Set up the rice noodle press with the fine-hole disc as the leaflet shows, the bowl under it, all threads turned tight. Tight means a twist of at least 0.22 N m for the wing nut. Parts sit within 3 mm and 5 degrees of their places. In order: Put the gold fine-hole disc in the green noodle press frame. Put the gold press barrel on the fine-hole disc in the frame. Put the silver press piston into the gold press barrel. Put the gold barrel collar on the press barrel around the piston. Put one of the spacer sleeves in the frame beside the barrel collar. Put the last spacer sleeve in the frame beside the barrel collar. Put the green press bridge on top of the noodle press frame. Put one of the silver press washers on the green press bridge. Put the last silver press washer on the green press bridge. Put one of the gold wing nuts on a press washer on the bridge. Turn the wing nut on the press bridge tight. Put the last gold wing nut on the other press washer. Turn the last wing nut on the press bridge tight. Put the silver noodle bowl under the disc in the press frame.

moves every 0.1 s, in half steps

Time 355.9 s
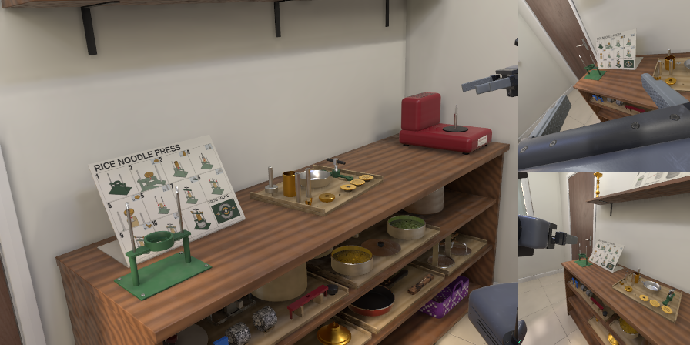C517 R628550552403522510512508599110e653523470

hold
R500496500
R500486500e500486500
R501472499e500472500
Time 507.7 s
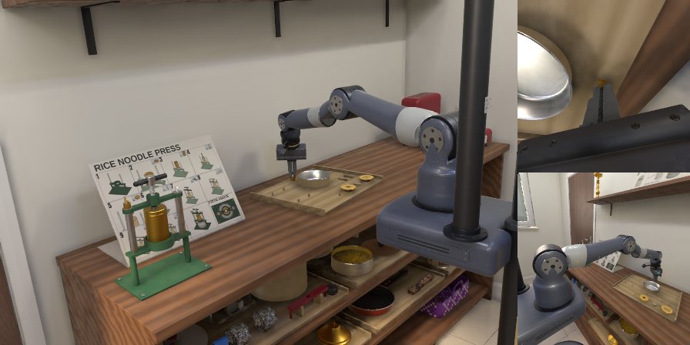C517 R524645696502598520401500510003e565564615

R501476499
R500452494501498501500
R490422479501492501500
R478402457501486501500
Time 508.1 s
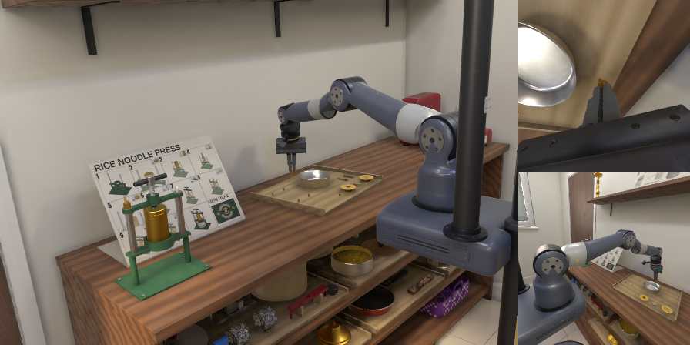C517 R523636694501598521400499508003e565555613

R468396438504482501500
R460398426506480503500
R456406419504478504500
R455410415504476504500
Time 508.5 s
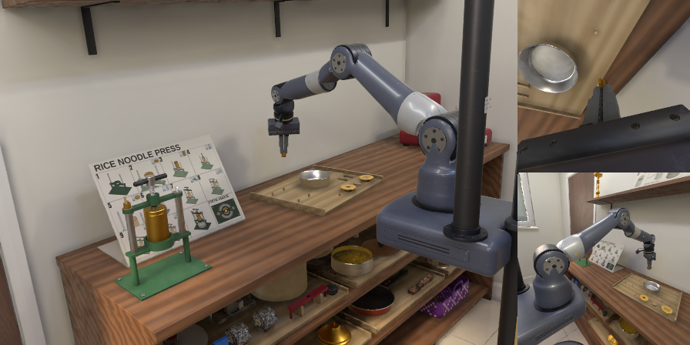C517 R514615679495597525400497492003e565530601

R455414412503476503500
R452416409503476503500
R452420409503476503500
R453420408504476501500
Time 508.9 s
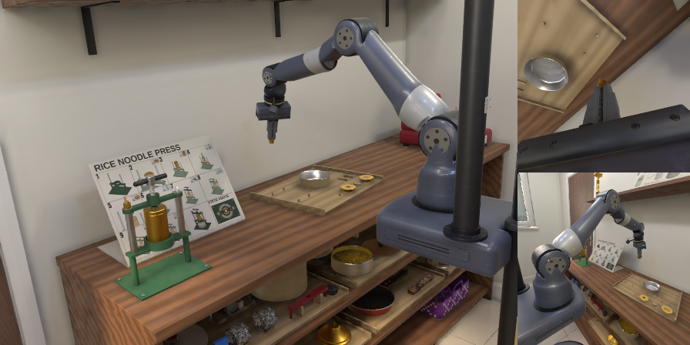C517 R504596660488596526404495474003e566514586

R450424405503474503500
R447430402503474503500
R447440396501474501500
R444450391501472501500
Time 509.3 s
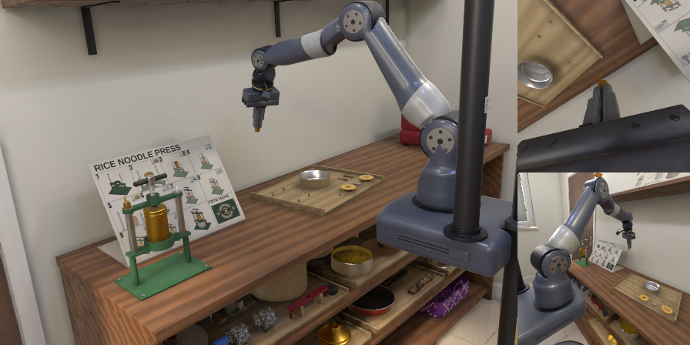C517 R492582638482595526411495456003e567505573

R443464386500472500500
R441474385499472499500
R441482382499472499500
R441490382497474497500
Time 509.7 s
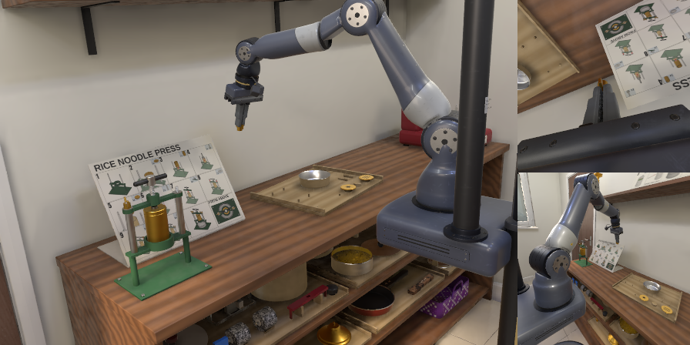C517 R479576613478595522422496438003e565501562

R443496381497474497500
R443498384497474497500
R443498384496474496500
R441500382497474494500
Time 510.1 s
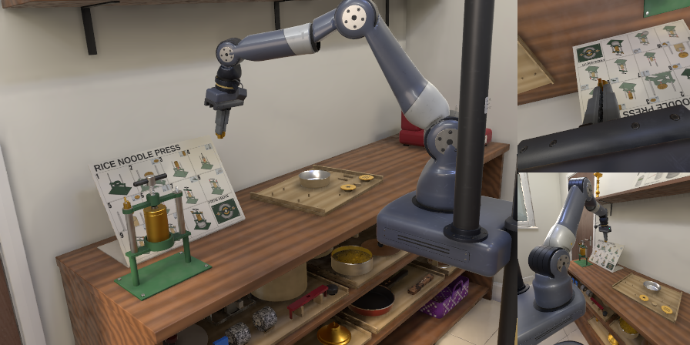C517 R466575587477596516435497424003e559504554

R443502381499476496500
R443504384499476496500
R444516385497478494500
R447532388497478494500
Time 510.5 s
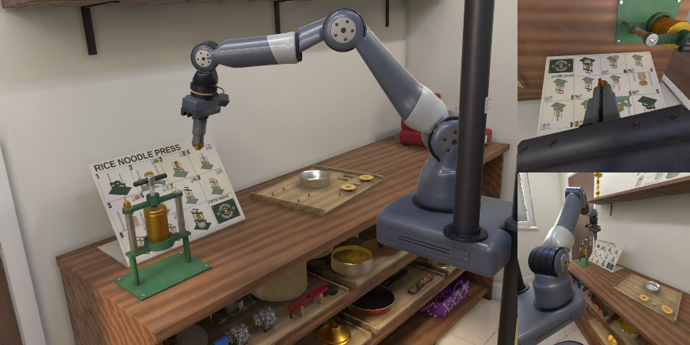C517 R453577562479597511450499414003e548511546

R451542398499480496500
R456544410500482497500
R469546434499488499500
R481542457500492500500
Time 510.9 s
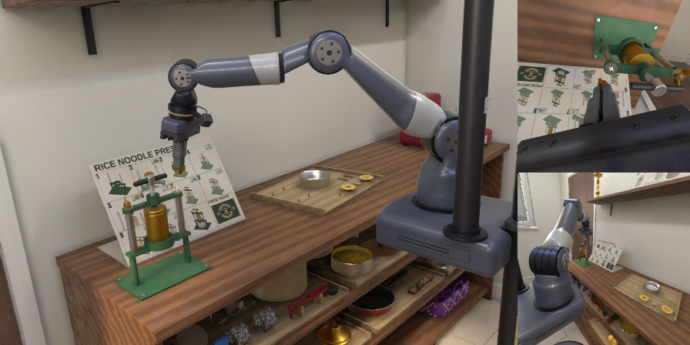C517 R443587542481598508461500408003e538522538

R491524480
R500506494500498500500
hold
hold
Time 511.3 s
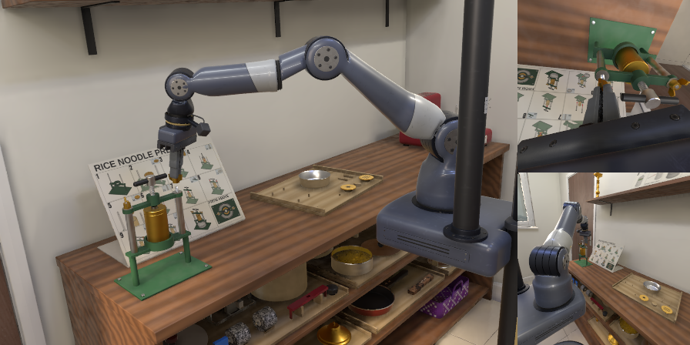C517 R442590540481598507463500407003e537524537

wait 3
R503498503
hold
R504498501
hold
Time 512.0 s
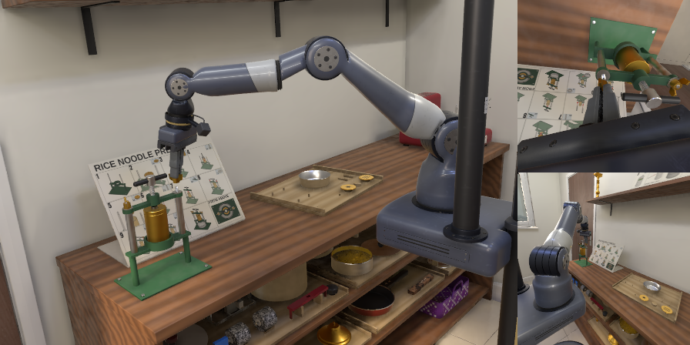C517 R442591540481598507463500407003e537524537

hold
R503504500
R501510499
R501512499501500501500
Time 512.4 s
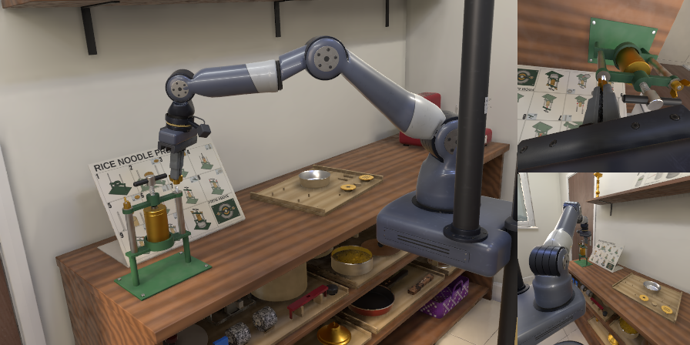C517 R442592540481598507463500407003e537524537

R503510500
R503508500
R503508500
R504512501
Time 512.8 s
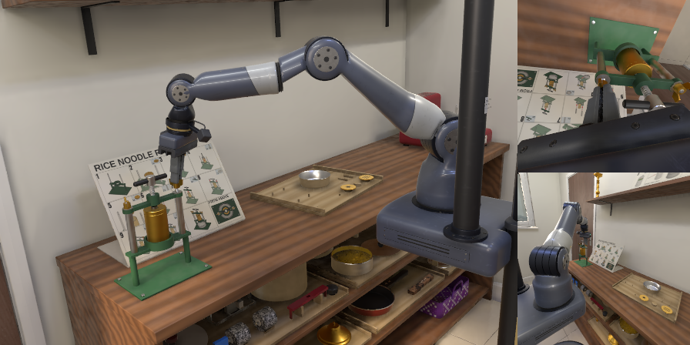C517 R442594540481598508463500407003e537524537

R503510503
hold
R504502501500506500500
R504502501500544500500
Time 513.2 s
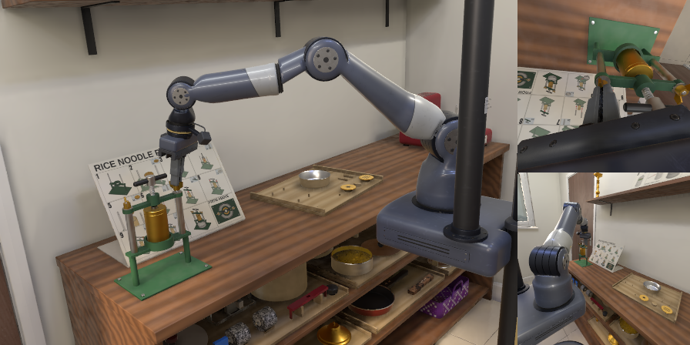C517 R441595540480598508462500408003e536524537

R504502501500584500500
R504502501500600500500
R504502501500598500500
R504502501500562500500
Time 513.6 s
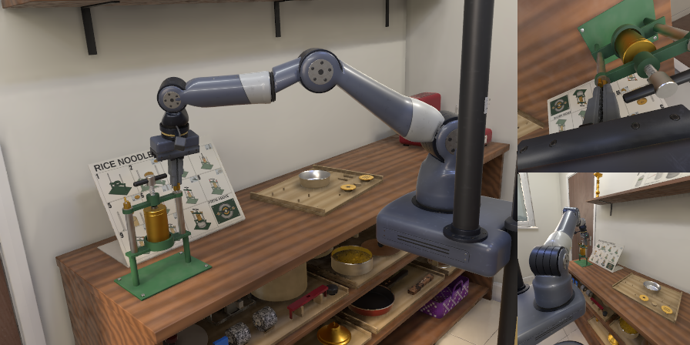C517 R442595540490598519413500451003e532532534

R504502501499524501500
hold
hold
R504502501501500499510
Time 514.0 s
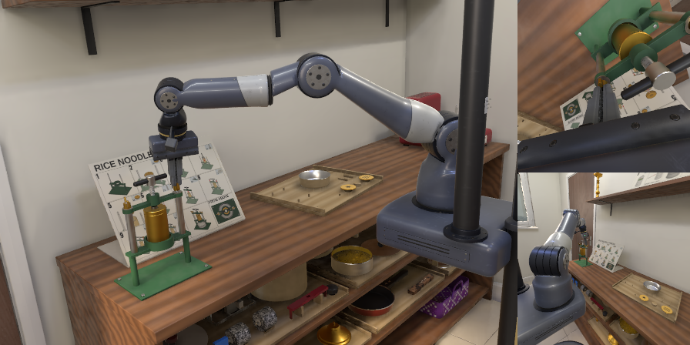C517 R442595540491598519408499460003e531533534

hold
hold
hold
R503498500497496500500
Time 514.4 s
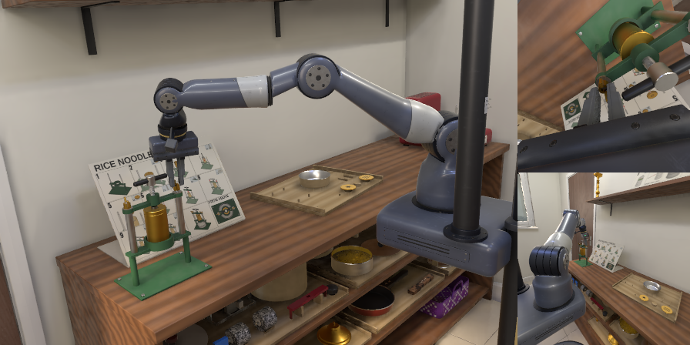C517 R442596540492598520408500460013e531533533

R503498500484480502500
R501496501470462502510
R503496503465454502500
R504498501468456502500
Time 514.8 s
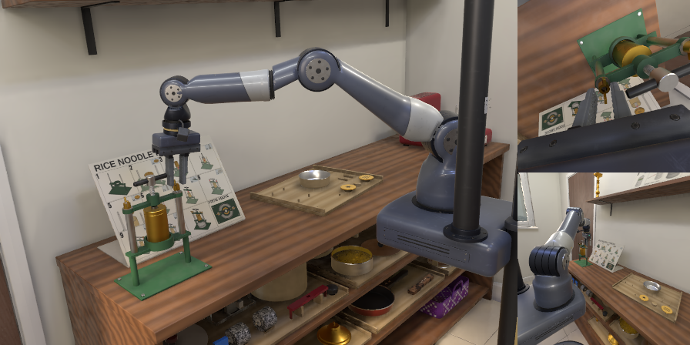C517 R442596540488599496423488437023e533530539

R503508497479472502500
R499520499
R489518514
R485508530500500500507
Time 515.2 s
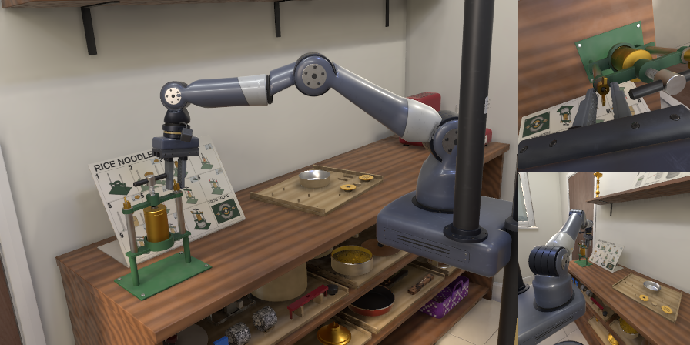C517 R440599542489599489428484432023e531533543

R499502535
R520500534500500500510
R533498529
R537498522
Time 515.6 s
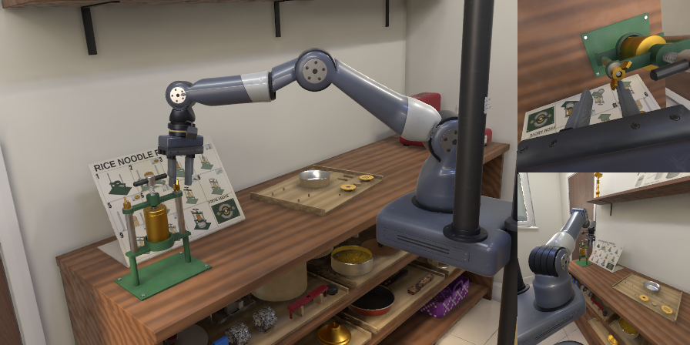C517 R443600548489599489428484432037e533531546

R538498504
R538498481
R536498465
R532498461500500500500
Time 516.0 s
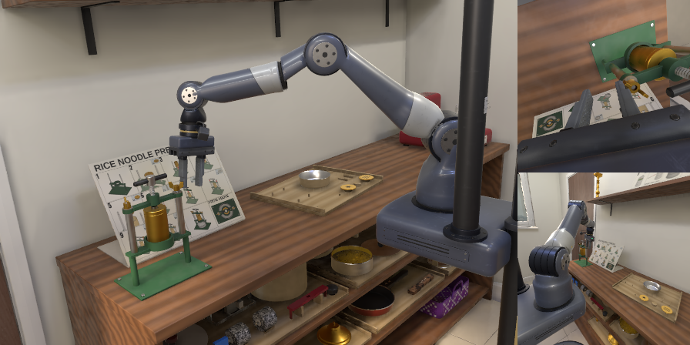C517 R451600545489599489428484432037e538522545

R512496464
R490496470
R477498475
R471498481
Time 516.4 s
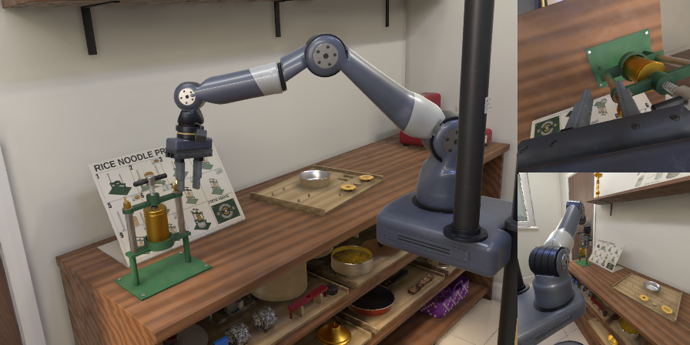C517 R448600539489599489428484432037e538523542

R470498499
R468498519
R468498533
R472498540
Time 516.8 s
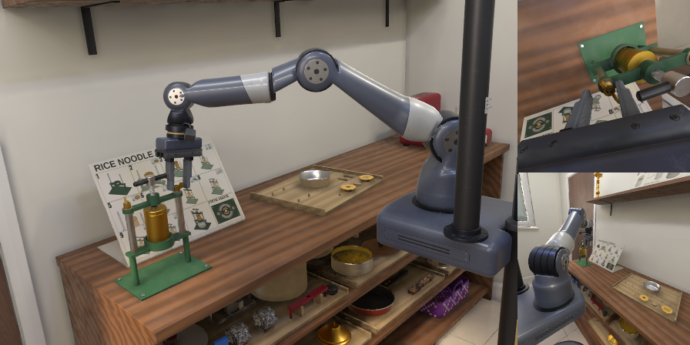C517 R441599542489599489428484432037e533531543

R492500537
R515500531
R527498526
R532496522
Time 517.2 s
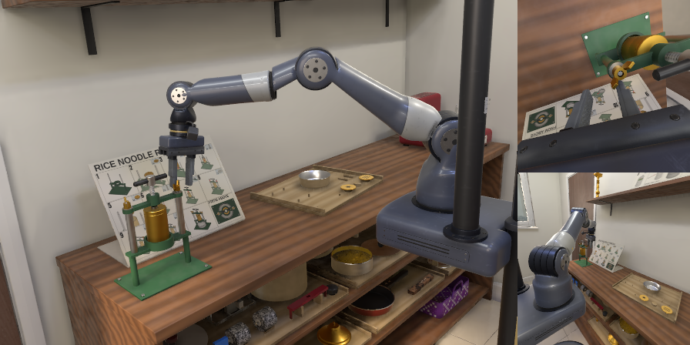C517 R444600549488599489428484432037e533530546

R535496501
R536498477
R535498464
R530498460
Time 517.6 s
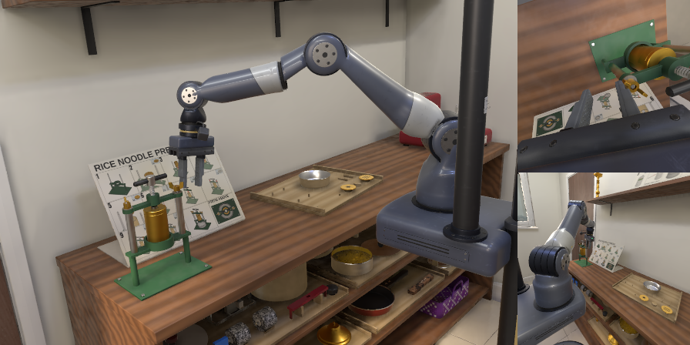C517 R450600545488599489428484432037e538522545

R512496464
R492496470
R478498474
R473498479
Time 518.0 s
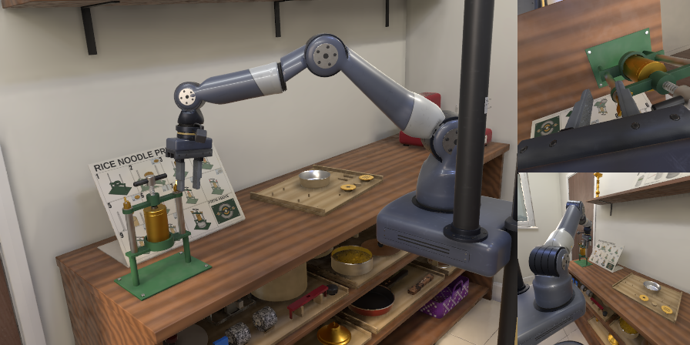C517 R448600539489599489428485432037e538523542

R469498498
R468498522
R470498535
R474498539
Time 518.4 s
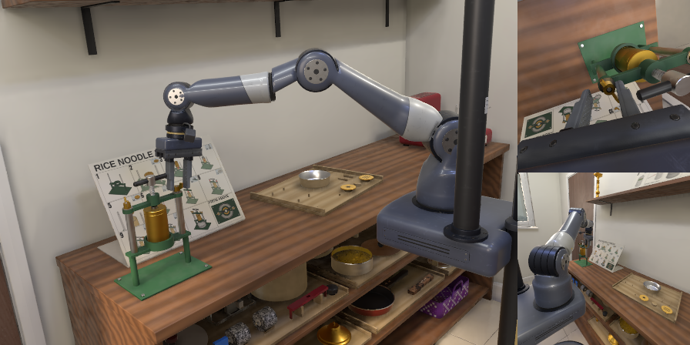C517 R441599543489599489428484432037e532531543

R494500535
R513498529
R526496525
R532498522
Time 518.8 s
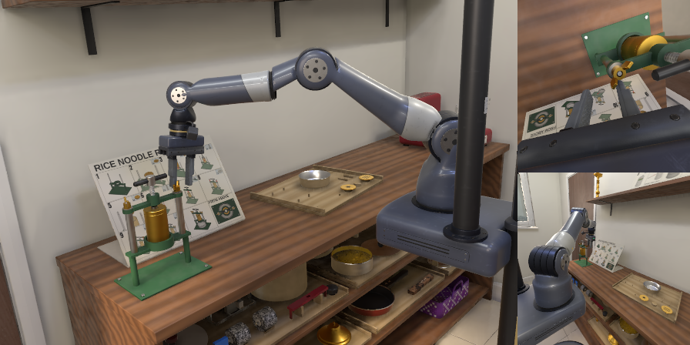C517 R444600549488599489428484432037e533530546

R535498501
R538498478
R535496464
R529496461
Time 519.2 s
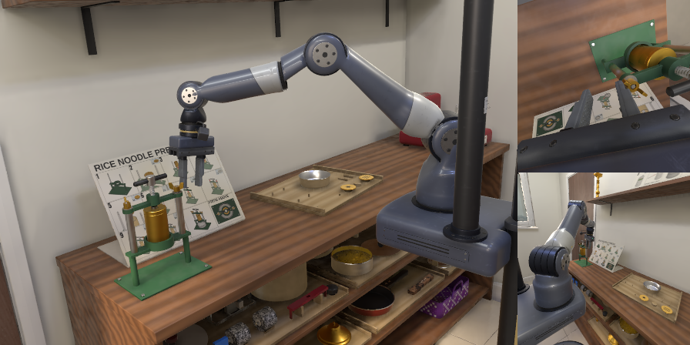C517 R450600545488599489428484432037e538522545

R512496464
R492498470
R478498474
R473498479
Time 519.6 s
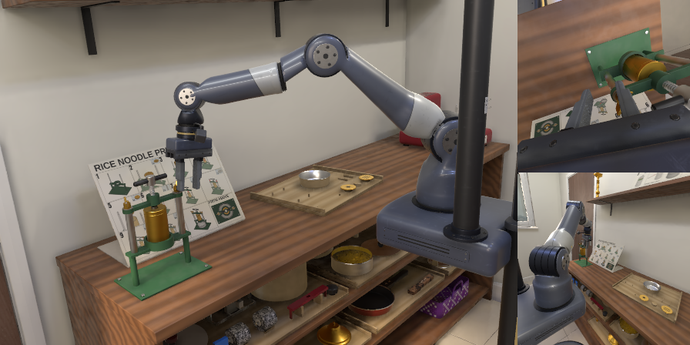C517 R448600539489599489428484432037e538523542

R470498496
R469498520
R470498535
R472498540
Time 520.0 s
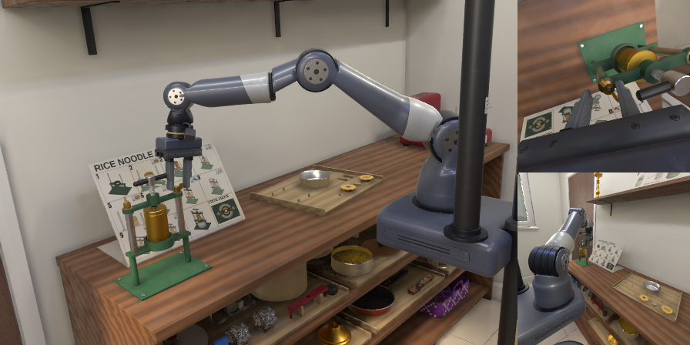C517 R441599543489599489428484432037e532531543

R494500535
R515498531
R527498526
R533498521
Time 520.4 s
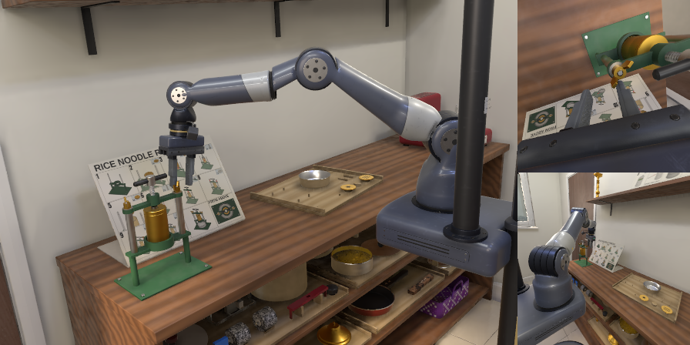C517 R444600549489599489428484432037e533530546

R534498499
R535496478
R536496465
R532496461
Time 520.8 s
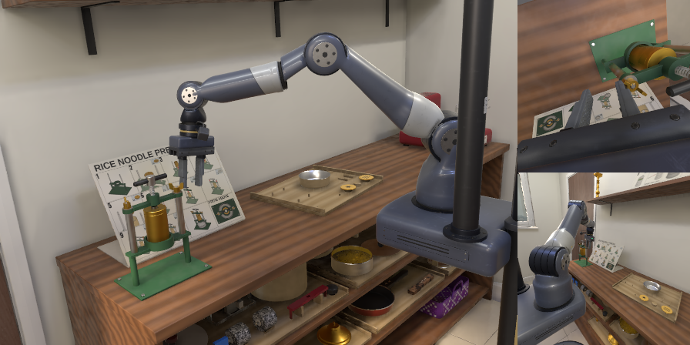C517 R451600545488599489428484432037e539522545

R512496464
R490498470
R478498474
R473498479
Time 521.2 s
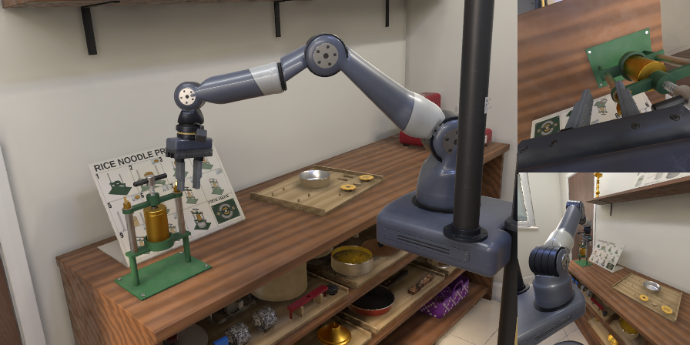C517 R448600539489599489428484432037e538522542

R469498498
R469500518
R482500519
hold
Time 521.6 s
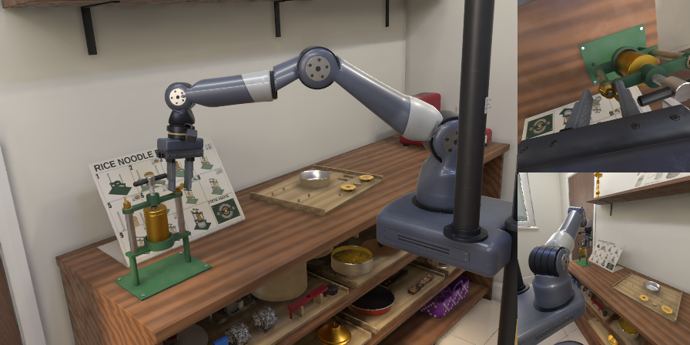C517 R443600540489599489429484432037e533529542

hold
R501498504
R500498503500500500478
R496494499499500504500
R493492496494506506500
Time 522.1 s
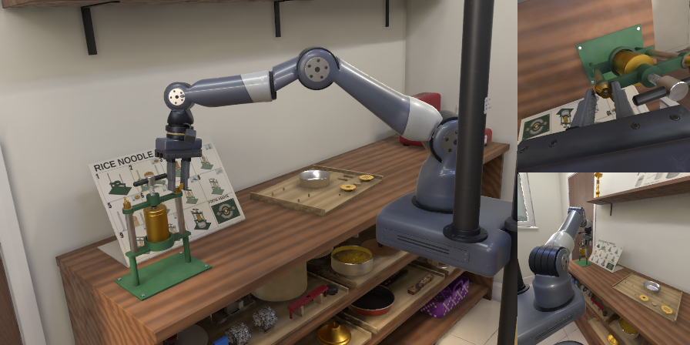C517 R442599539487598487429482432022e533530542

R499492499493526502500
R500494503493548496500
R500496503493558493500
R500496503493560493500
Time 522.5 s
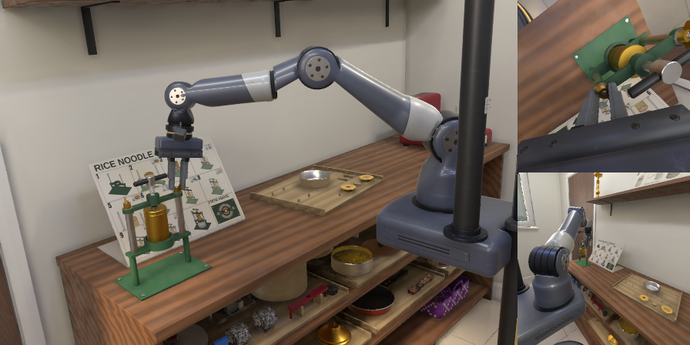C517 R442599539486598487410482461017e533529542

R501496504490560493500
R501496504490562493500
R500496506491562492500
R500498506493558493500
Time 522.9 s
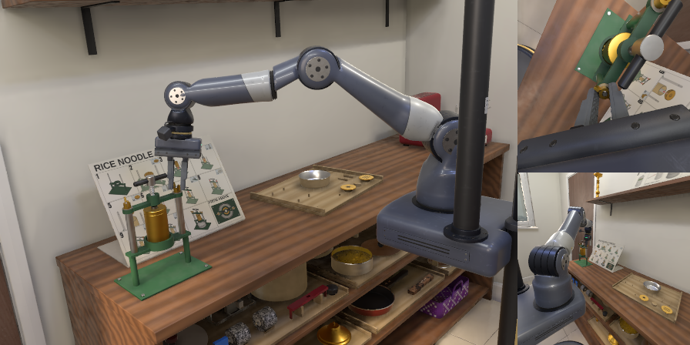C517 R442599539487598487401487502019e533530542

R500498506494538497507
hold
hold
hold
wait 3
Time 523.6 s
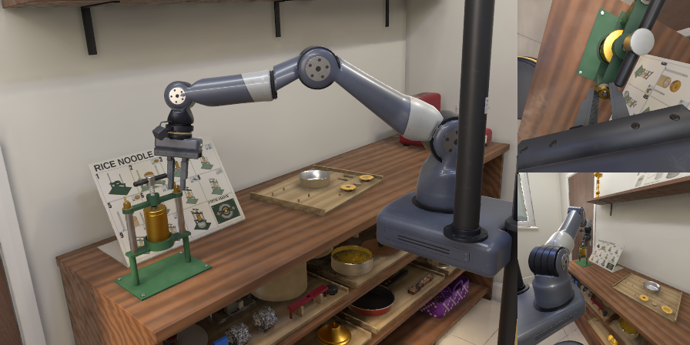C517 R442599539486598487401488512019e533529542

hold
R502498507499506501510
R502498507499506501504
hold
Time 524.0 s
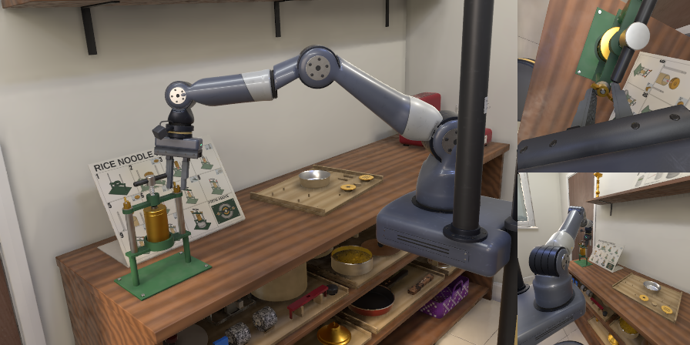C517 R441599540485598487402487514024e534529543

hold
hold
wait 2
R509474503
R513448510501500499497
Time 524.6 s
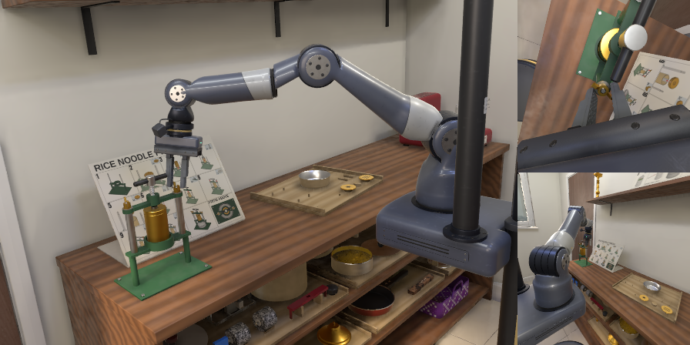C517 R442596540485598487402487514024e534528543

R526424533507500496500
R541422556511498494500
R555444581515498493500
R568468602518498493500
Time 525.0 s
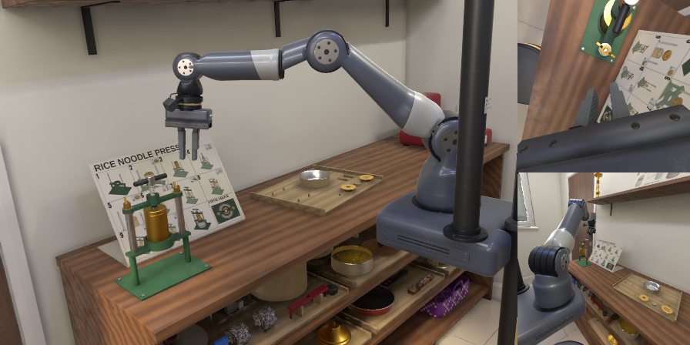C517 R451582554490599496401490512021e540521546

R577484613521498493500
R579494615522496491500
R579498615522496491500
R576498615522496491500
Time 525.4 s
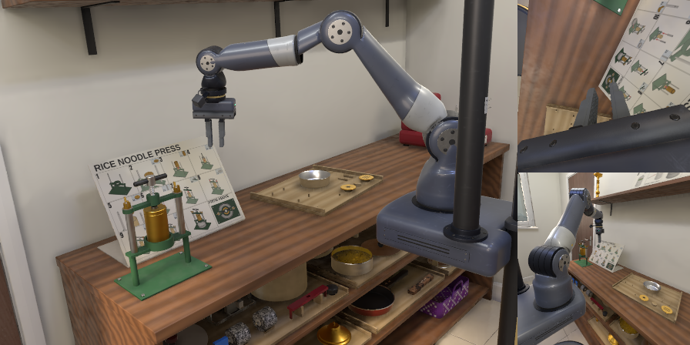C517 R468581579496599512401494509021e550510552

R577498616524498490500
R577498616524498490500
R577496616525496491500
R579496617527496490500
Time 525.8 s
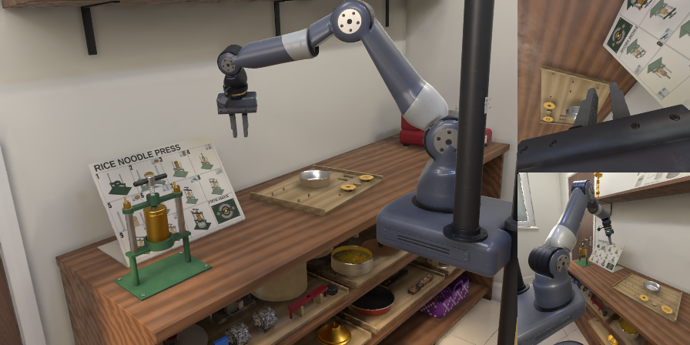C517 R484581605502596529400500506021e558505558

R577500616527496490500
R577506616525496491500
R574520613525496491500
R571532610527498492500
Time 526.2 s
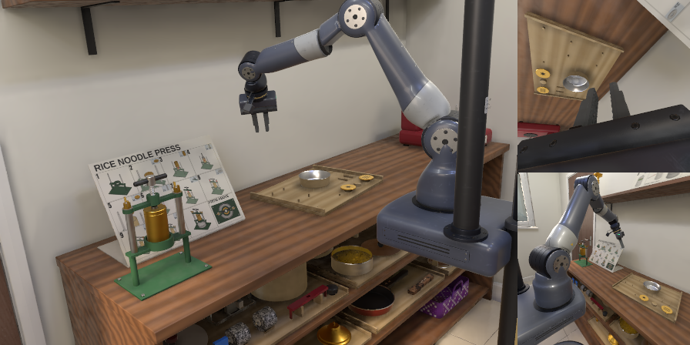C517 R500584630507588547400506504021e564503563

R570548606527498492500
R567558601525496491500
R561570595524496492500
R557580588524496492500
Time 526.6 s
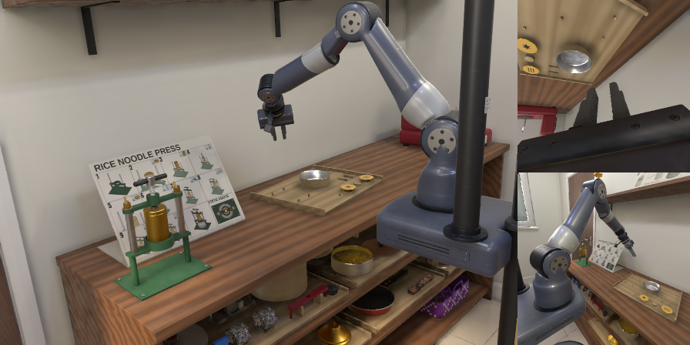C517 R514598652511578562401512503021e565506572

R555588584523496494500
R552590581521496495500
R551588577521498495500
R544580570518498495500
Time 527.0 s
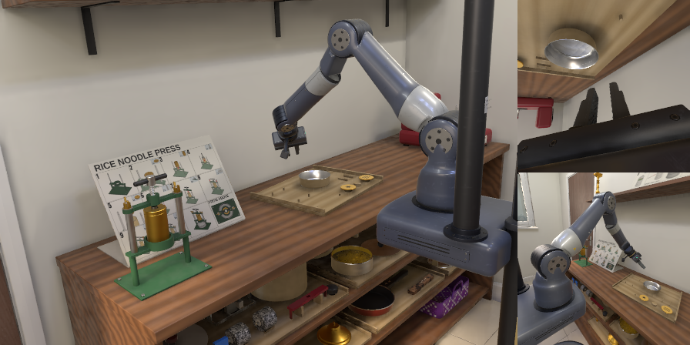C517 R525616669513567573401516503021e561516584

R535572553514498497500
R522560535510498498500
R510534515
hold
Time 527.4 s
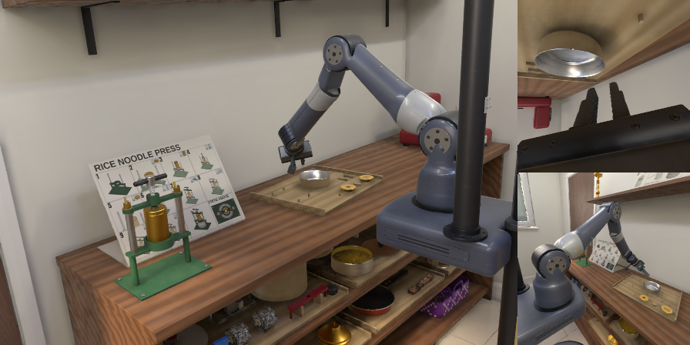C517 R529627676513562577402518503021e559525592

R501500499
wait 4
R501498499
hold
hold
R503530514
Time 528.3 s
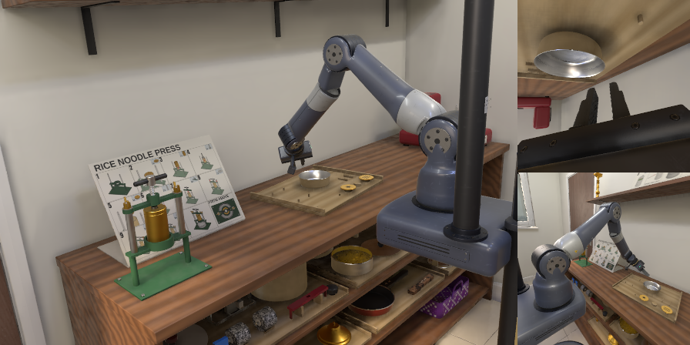C517 R528627676513562577402517503021e559526592

R506560528
R508566532
R506550525503500500500
R505532515
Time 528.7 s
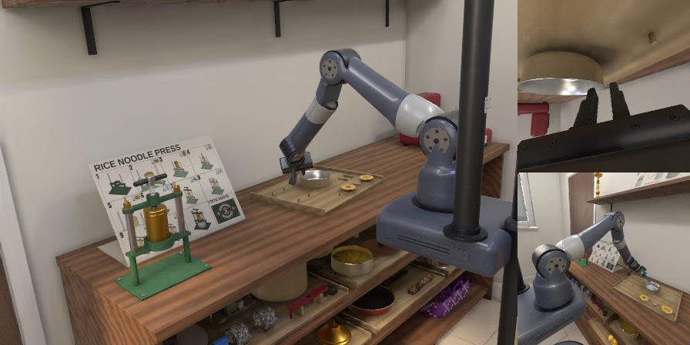C517 R529639682514562578402518503021e556537599

R503518508
R503508503
R503502500
hold
